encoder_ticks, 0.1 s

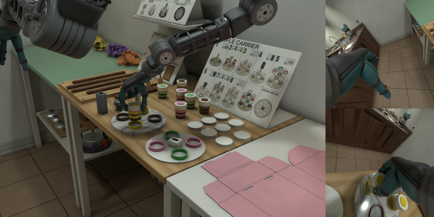R joints -4 29 -43 94 2 -37 27, 378 -122 91, 0 -1 -100, 91 42 -1, 40, tips 15 18 124, 23 73 125, 6 72 125, -10 43 56. L joints 28 15 -32 82 9 -66 31, 632 148 282, 0 0 -100, -100 0 0, 96, tips 15 12 123, 21 -106 124, 4 -106 125, -13 -107 122. Torso joints 768. Base. Camera -246 750 551, 46 -79 -40, -87 -50 -1
2003,2378,1556,3119,2068,1623,2358,40,15,18,124,23,73,125,6,72,125,-10,43,56,2366,2221,1683,2977,2146,1297,2400,96,15,12,123,21,-106,124,4,-106,125,-13,-107,122,768,0,0,2048

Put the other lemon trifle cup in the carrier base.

2006,2371,1553,3089,2071,1649,2356,25,16,40,120,22,62,123,6,61,122,-10,43,56,2366,2221,1683,2977,2146,1297,2400,96,15,12,123,21,-106,124,4,-106,125,-13,-107,122,768,0,0,2048
